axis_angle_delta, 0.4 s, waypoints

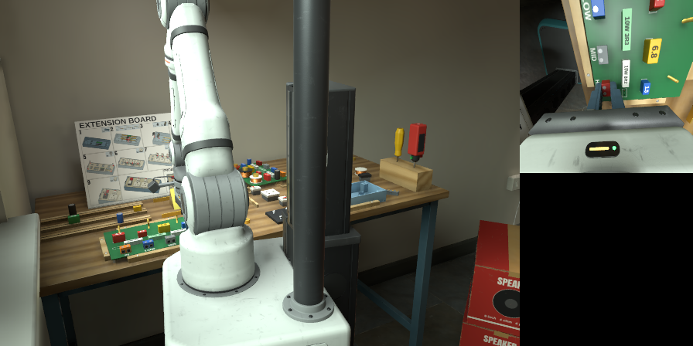R 93 -317 30, 0 1 -100, 22 -98 -1, 14. Base. Camera 142 766 544, -21 -93 -31, -97 23 -2

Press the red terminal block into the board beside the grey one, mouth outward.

position: 0.0 0.0 0.1; rotation: 0.05 0.58 -0.81 0.7; gripper: 2.9
base: 0.1 0.0 0.0
